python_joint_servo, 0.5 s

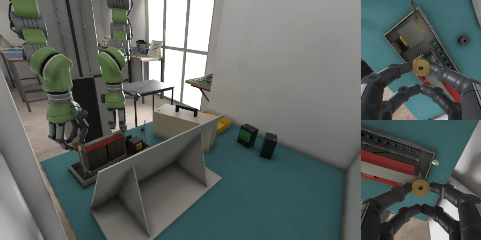R joints 6 -14 53 62 135 126 -163, 478 -240 141, 0 0 -100, 38 -92 0, 23, tips 19 -19 147, 18 20 146, -18 6 142, -18 -6 142. L joints -34 3 50 42 141 117 -38, 474 -69 142, 0 0 -100, 83 -55 0, 23, tips 19 20 147, 18 -20 146, -18 -6 142, -18 6 142. Torso joints 836. Base. Camera 1060 -357 494, -59 67 -45, 72 69 7
right.servo_j([0.103, -0.250, 0.930, 1.083, 2.358, 2.204, -2.846])
right.gripper.move(0.023)
right.move_thumb(0.019, -0.019, 0.147)
right.move_index(0.018, 0.020, 0.146)
right.move_middle(-0.018, 0.006, 0.142)
right.move_ring(-0.018, -0.006, 0.142)
left.servo_j([-0.596, 0.051, 0.879, 0.732, 2.460, 2.034, -0.668])
left.gripper.move(0.023)
left.move_thumb(0.019, 0.020, 0.147)
left.move_index(0.018, -0.020, 0.146)
left.move_middle(-0.018, -0.006, 0.142)
left.move_ring(-0.018, 0.006, 0.142)
torso.move(0.836)
base.move(0.000, 0.000, 0.000)

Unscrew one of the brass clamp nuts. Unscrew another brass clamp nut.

right.servo_j([0.057, -0.189, 0.788, 1.207, 2.319, 2.267, -1.829])
right.gripper.move(0.032)
right.move_thumb(0.019, -0.023, 0.146)
right.move_index(0.018, 0.025, 0.146)
right.move_middle(-0.018, 0.010, 0.142)
right.move_ring(-0.018, -0.010, 0.142)
left.servo_j([-0.577, -0.053, 1.029, 0.663, 2.479, 2.005, -1.677])
left.gripper.move(0.032)
left.move_thumb(0.018, 0.024, 0.146)
left.move_index(0.018, -0.023, 0.146)
left.move_middle(-0.018, -0.010, 0.142)
left.move_ring(-0.018, 0.010, 0.142)
